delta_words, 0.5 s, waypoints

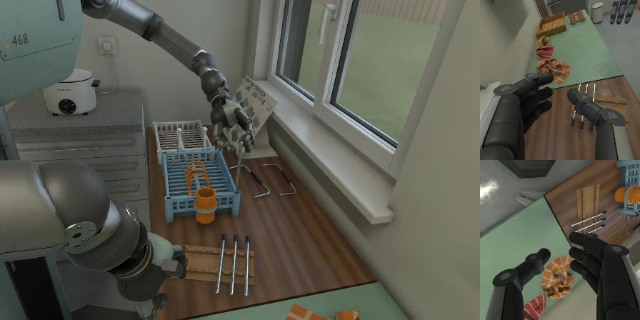R -93 452 362, 16 88 45, 12 -46 88, 25, tips 0 -23 145, 23 21 146, 0 20 146, -23 21 146. L 25 368 735, 35 43 -83, -91 37 -20, 20, tips 0 19 145, 23 -18 146, 0 -18 146, -23 -18 147. Base. Camera 689, 4 49 87, 100 -8 0

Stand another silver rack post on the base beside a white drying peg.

R near 1 tipaway 0 open 1t500499500i500500500m500500500r500500500 L left 11 down 122 near 120 tipaway 35 ccw 3 tipright 6 open 1t500500500i500500500m500499500r500500500 B500500500
